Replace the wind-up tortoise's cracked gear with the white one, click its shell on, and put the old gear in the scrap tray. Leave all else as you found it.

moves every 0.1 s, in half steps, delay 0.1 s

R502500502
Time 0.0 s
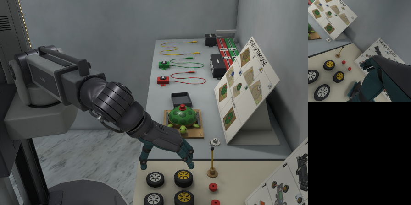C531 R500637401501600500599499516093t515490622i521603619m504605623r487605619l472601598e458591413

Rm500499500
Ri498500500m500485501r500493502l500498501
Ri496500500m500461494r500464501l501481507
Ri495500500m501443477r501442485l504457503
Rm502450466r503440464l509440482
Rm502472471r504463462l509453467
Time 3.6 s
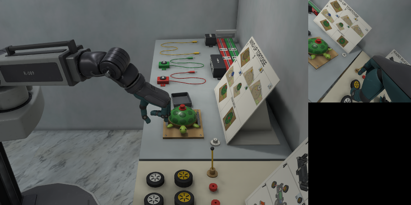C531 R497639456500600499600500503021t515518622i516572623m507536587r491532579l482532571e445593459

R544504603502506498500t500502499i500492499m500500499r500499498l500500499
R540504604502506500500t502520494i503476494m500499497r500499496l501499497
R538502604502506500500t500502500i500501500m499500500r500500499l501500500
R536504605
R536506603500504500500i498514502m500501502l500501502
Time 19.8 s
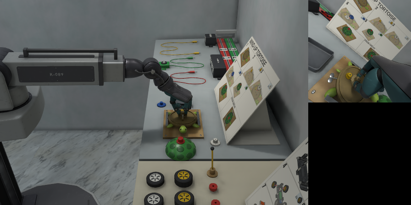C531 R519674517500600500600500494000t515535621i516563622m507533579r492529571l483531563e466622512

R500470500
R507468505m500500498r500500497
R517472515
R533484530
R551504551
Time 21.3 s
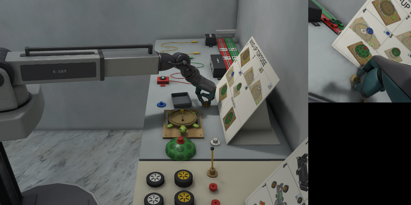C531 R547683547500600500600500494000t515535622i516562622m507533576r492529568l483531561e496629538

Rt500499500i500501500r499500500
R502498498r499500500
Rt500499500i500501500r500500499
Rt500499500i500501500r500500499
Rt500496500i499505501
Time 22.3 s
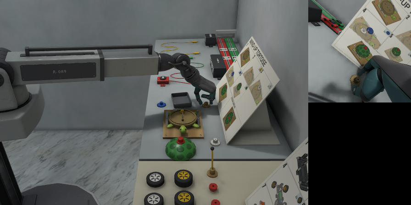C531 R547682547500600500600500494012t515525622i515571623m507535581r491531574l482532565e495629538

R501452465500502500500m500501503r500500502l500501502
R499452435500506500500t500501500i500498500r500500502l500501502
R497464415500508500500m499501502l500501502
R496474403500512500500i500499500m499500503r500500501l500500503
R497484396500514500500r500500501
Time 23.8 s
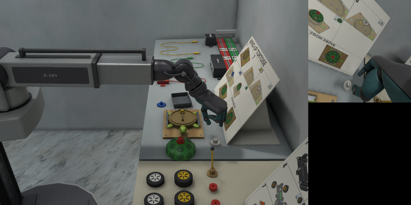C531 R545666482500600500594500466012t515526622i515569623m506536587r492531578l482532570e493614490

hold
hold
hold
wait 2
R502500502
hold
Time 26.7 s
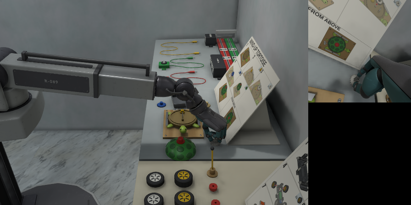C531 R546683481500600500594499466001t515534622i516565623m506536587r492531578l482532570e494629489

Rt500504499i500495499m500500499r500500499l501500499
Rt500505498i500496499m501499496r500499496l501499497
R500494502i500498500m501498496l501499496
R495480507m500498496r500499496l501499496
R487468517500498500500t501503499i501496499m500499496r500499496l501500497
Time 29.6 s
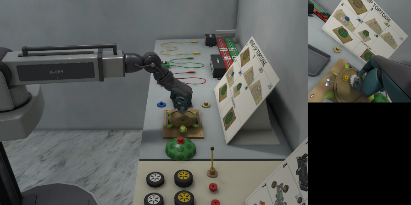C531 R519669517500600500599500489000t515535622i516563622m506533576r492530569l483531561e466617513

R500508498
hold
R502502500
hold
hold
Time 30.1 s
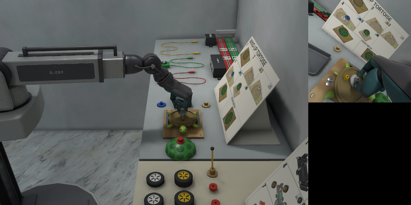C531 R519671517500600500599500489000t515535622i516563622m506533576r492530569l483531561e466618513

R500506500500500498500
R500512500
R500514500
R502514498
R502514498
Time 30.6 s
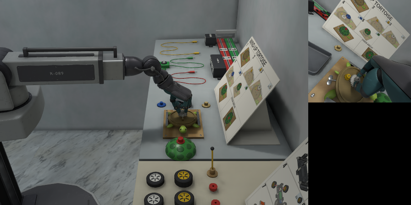C531 R519673517501600500599499489000t515535622i516563622m506533576r492530569l483531561e466620513

R500514500t501504499i501496500
Rt500501500i500499500r500500499
Rt500499500i500501500r500500499l501500500
R502498500r499500500l499500500
Rt500499500i500501500r499500500l500500501
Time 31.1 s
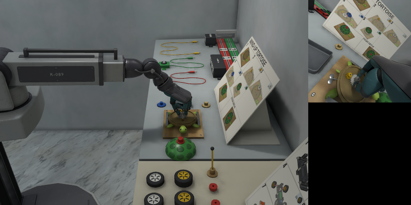C531 R519675517501600500599499489000t515534622i516564623m506533576r492530569l483531561e466622513

Rt500499500i500501500r500500499l500500501
Rt500497500i500503500r501500500l501500500
Rt500493500i500506500m500501503r500500503l500501502
Rt500492500m500502505r499500504l500501506
Ri499504500m500502505r499500505l500501506
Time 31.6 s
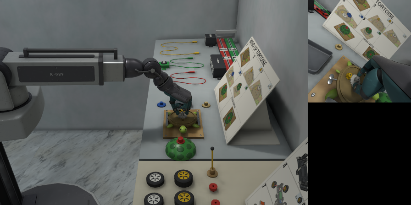C531 R519675517501600500599499489007t515529622i516568623m507534578r492529571l482531563e466622514

R502488498m500502504r500501503l500501505
R500468500i499500500m500501503r500501503l500501504
R492450512502502500500m500501503r500501502
R482436530502504500500r499501502
R468448552500504500500t500502500m500501504l500500502
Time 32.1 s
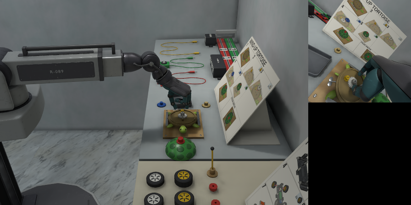C531 R517667519501600500599499488013t515525622i515570623m507536584r492531577l482532569e465617514

R456478572498504500500t500501500
R448504584500506500500t501506499i501497500m500499500r500500498l501500499
R446522587500508502500t500501500i500501500m499500500r501500500l501501501
R450532584500506502500i500499500
R455536577500504502500t500502500i500499500r500500499l500500501
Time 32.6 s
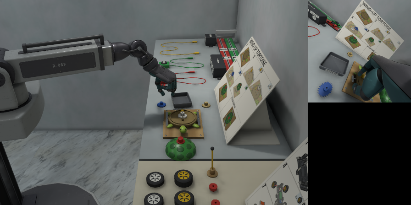C531 R504665540501600499598499482009t515528622i515570623m506536586r492531578l482532570e453613531

R462540561502504502500t500499500i500502500r499500500
R477540537i500499500
R491530516t500502499i500498500m501500499r500500499l501500500
Rt501506499i501495500m501498496r500499496l501500497
R500502500t500499500i500502500m500500501r500499500l501500501
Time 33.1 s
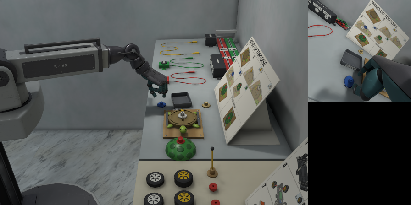C531 R496674552501600500598499480008t515529621i515568623m506536586r491532578l482532570e446621542

Rt500498501i500501500m500500502r500500501
Rt499496501
R506512499l500501501
R511534504t500499500
R511544504t500504500i499499500
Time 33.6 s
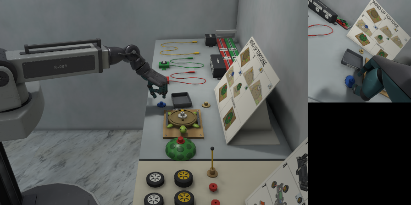C531 R497676552500600500598500480009t515528622i516568623m506536587r491531579l482532571e446622543

R506542501t500505500i500495500
R502528500t500505500
R502514500t500504500
Rt500501500
Rt501504499i501495499m500500498r500499498l501500499
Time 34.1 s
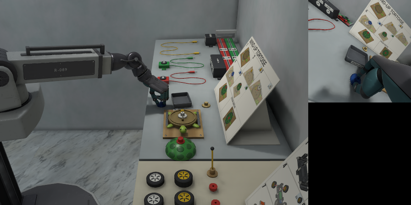C531 R498683553500600500598500480002t515532622i516564622m506536587r491531579l481532571e448628543

Rt501505498i501494499m500498496r500499496l502499496
Rt501505498i501494499m500498496
R502502498m500498496r500499496l501499496
Rt500504500i500495499m500498496r500499496l501499496
R502498498m500499496r500499496
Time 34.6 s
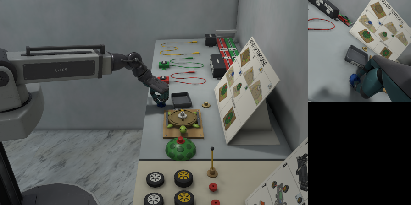C531 R498683553500600500598500480000t515535620i516560622m507534582r492530574l483531566e448629543

R502486498i501495499m500499496r500499496l501500497
R503464495i501496499m500500497r500499496
R510444480i500497500r500500497l501501500
R520432457
R531434432498498500500m500501500
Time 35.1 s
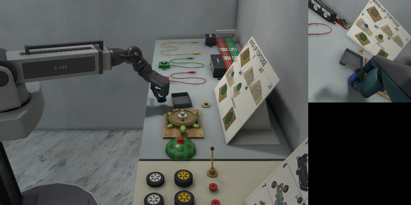C531 R499674550500600500598500480000t515535622i516560622m507533577r492529570l483531562e448623542

R541452414500496500500t501505498m500501501r500500499l500500502
R545470403500496500500
R547482400500496500500
R547490400500496500500
R547496402l501500501
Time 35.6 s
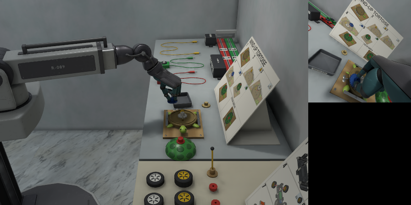C531 R511664526500600501599500483000t515535621i516560622m507534578r492529570l483531563e457613523

R540506418498498500500t502506498i501495499m500499499r500500498l501500500
R526520446m500499498
R512524471r500500497l501500499
R506514489500500498500t500506498i500496499
Rt500504499i500498500l501500501
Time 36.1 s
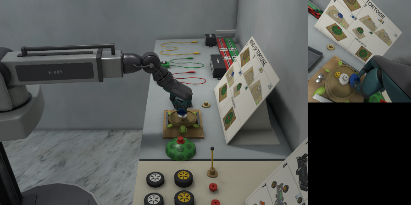C531 R518667510500600500599500485000t516535621i516560622m507533576r492529569l483531561e465615508

Rm500500501r499500500
hold
R500502500m500501502l500501502
R500506502
R502508502
R502506500
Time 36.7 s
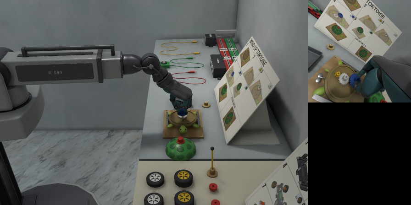C531 R518668510500600500599500485000t515535621i516561622m507534578r492529570l482531562e465616508

R502506500
R502508500
R502508500
hold
hold
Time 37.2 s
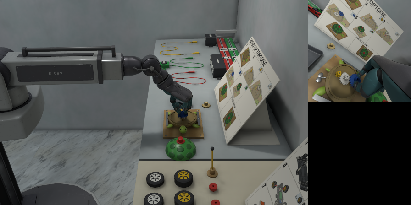C531 R518670510500600500599500485000t515535621i516561622m507534578r491529570l482531562e465618509

hold
R502506498507506505500
R503510495512510508500
R503514495507506507500
R502514498503502504500
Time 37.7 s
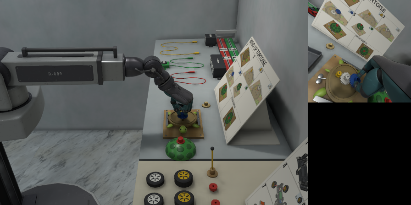C531 R518671510497600505598504481000t515536621i516561622m507534578r491529570l482531562e467618507

R500514500
R500512500t501503499r500500499
Rt500501500i500499500r500500499
R502500500t500499500i500501500r500500499l500500499
R502498500r499500500l500500499
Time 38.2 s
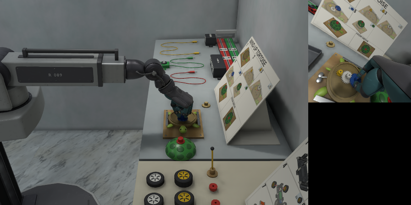C531 R518674510496600506598505480000t515535622i516561622m507534578r492529570l482531562e468620507

Rt500499500i500501500r499500500l500500501
Rt500499500i500501500r500500501l500500501
Rt500497500i499503500r501500500
Rt500493500i499506501m500501503r500500502l501500502
Rt500492500i499507500m500501505r500501503l500501502
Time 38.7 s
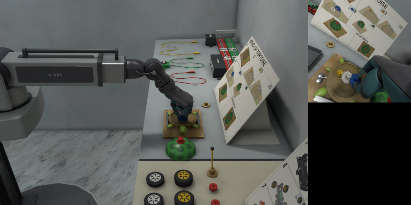C531 R518674510496600506598505480001t515532622i515564622m507534578r492529571l482531563e468620507

Rm500502506l500501502
Rr500501503l500501502
Ri500501500m500501503r500501504l500501505
R500486498
R499466496m500500502l500500504
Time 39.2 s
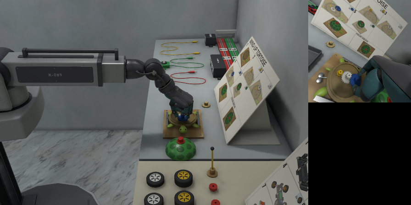C531 R518673510496600506598505480012t515526622i515570623m507536586r491531577l482532568e468619507

R498450478500496498500t500498500i500502500r500500501
R493446444498492498500
R487456417496490499500t500498500
R486472401495490497500
R484486395495490497500
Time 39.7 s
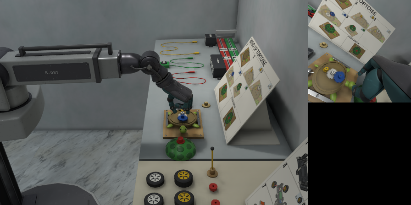C531 R516661496498600503599503486015t515524622i515572623m507536587r491531578l482532570e465611498

R485492397495488497500
R486502413495490497500
R492514440498494498500
R497516468
R499510486
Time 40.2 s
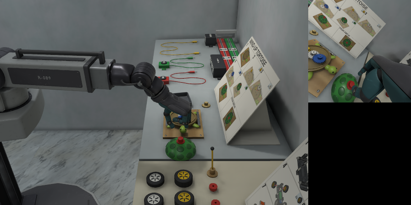C531 R513661474500600500600500494015t515523622i515572623m507536587r491531578l482532570e461611478

hold
hold
hold
hold
R504514499
R506530499
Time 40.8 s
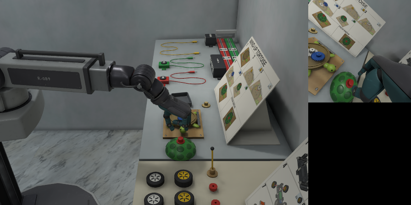C531 R513662473500600500600500494015t515523622i515572623m507536587r491531578l482532570e461612476

R504542499
R504544499t500501500i500494499
R502536500t500505500i501491499
R502524500t501508500i501494499
R500512500t500510500i500498500
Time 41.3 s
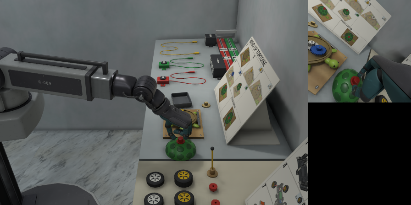C531 R513672473500600500600500494009t515526622i515565622m507536587r491531578l482532570e461619476

Rt500503500i500501500
Rt500503500
Rt500498500i500499500
hold
Ri500499500
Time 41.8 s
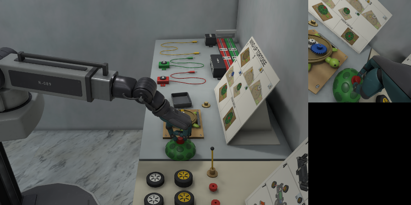C531 R513673473500600500600500494004t515531622i515565623m507536587r491531578l482532570e461621476

R502500500i500497500
R502498500i500499500
R502494500t501506499i501495499m500500499r500500498l501500500
R502478500t501509498i501493499m500498496r500499496l501499496
R502458502l502499496
R502432508i501493499m500498496r500499496l502499496
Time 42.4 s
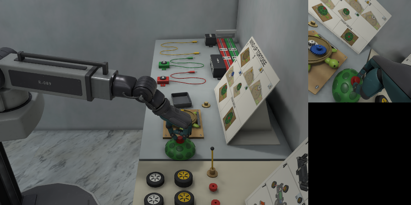C531 R514670473500600500600500494001t515532622i516563622m507535584r492531576l482531568e461616476

R504416518500498500500t500507498i501492498m500498496r500499496l501500496
R506414538m500498496r500499496l501499496
R510426557500498500500m500499496r500499496l501500497
R512452577t501508498m500499496r500499496l501500497
R515482593500498500500
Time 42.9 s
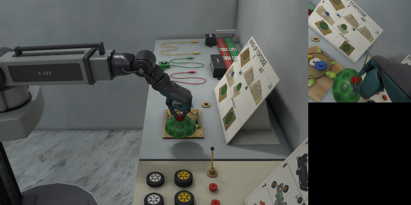C531 R514651481500600500600500495000t515532622i516562622m507532579r492529571l484530562e462602482

R514508599500496500500m500500497r500500496
R516520599
R515526593502498500500
R513528585502498500500m500500497r500500497
R509528562
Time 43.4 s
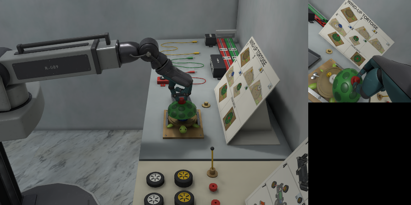C531 R518652507500600499600500497000t515532622i516562622m507532575r492529568l484531559e465603503

R506528538
R503516516
hold
hold
R502500498
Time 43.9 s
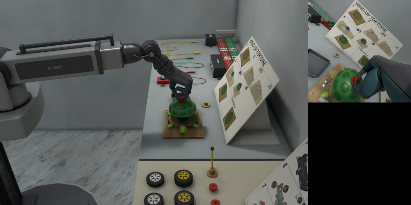C531 R519657517500600500600500498000t515532622i516562622m507532573r492529567l484531559e466607511

R502504498500498502500
R504520497501496504500
R505536497501496506500
R505538497
R504532499500498502500
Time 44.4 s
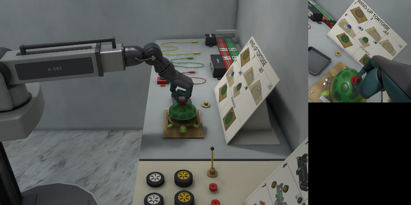C531 R519661516498600500600502500000t515532622i516562622m507532573r492529567l484531559e468610510

R500526500
R500520498
R502520498
R502524500
R502524500
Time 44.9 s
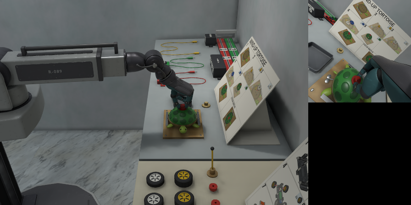C531 R519667516497600500600503501000t515532622i516562622m507532573r492529567l484531559e468615509

R502528500
R502520498
R502508498
R502498500
R502490500
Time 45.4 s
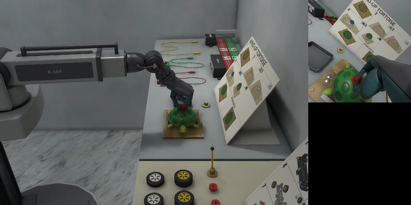C531 R519667516497600500600503501000t515532622i516562622m507532573r492529567l484531559e469615510

R502486498
R500484498
hold
R502494500
hold
